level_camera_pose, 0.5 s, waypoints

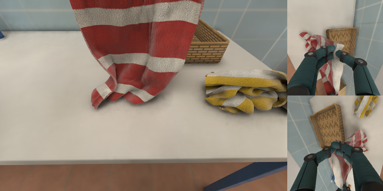R 105 -135 262, 1 84 55, -13 54 -83, 0, tips 0 -6 143, 12 -2 141, -12 8 144. L -106 -134 274, -1 85 53, 7 -53 85, 0, tips 0 8 143, 12 -7 145, -12 -8 145. Base. Head 0 45. Camera 241, 0 71 71, 100 0 0
R526466316501584555487554417000t500500500i500500500m500500500 L474467318499585553507447585000t500500500i500500500m500500500 B500500500 E500500

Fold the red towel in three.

R526448319500573568493568427000t500519489i500495497m500484493 L473448319499574567504433574000t500479488i500516492m500514493 E500499
